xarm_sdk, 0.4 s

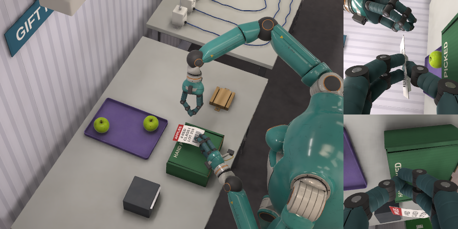R 510 -111 173, -11 38 -92, -99 1 12, 0, tips 0 -4 145, 12 4 146, -12 5 146. L 434 8 178, 78 -62 5, 1 -7 -100, 0, tips 0 11 146, 12 -2 145, -12 -1 144. Base. Camera 216 1061 1763, 18 -57 -80, -94 -35 4
right.set_servo_cartesian([510.0, -110.9, 172.7, 172.5, 21.8, -93.5])
right.set_gripper_position(0)
right.move_thumb(0.0, -3.7, 144.9)
right.move_index(11.5, 4.4, 146.0)
right.move_middle(-11.5, 4.9, 146.4)
left.set_servo_cartesian([433.5, 8.3, 178.0, -87.3, -2.7, -128.6])
left.set_gripper_position(0)
left.move_thumb(0.0, 11.0, 146.2)
left.move_index(11.5, -2.2, 144.9)
left.move_middle(-11.5, -1.3, 144.4)
base.move(0.0, 0.0, 0.0)

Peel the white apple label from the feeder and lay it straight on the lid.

right.set_servo_cartesian([510.2, -110.5, 172.5, 172.5, 21.8, -93.5])
right.move_thumb(0.0, -2.1, 144.3)
right.move_index(11.5, 2.8, 145.3)
right.move_middle(-11.5, 2.9, 145.2)
left.set_servo_cartesian([432.4, 5.2, 177.2, -87.5, -3.2, -128.6])
left.move_thumb(0.0, -0.1, 141.1)
left.move_index(11.5, 4.5, 142.0)
left.move_middle(-11.5, 3.6, 142.3)
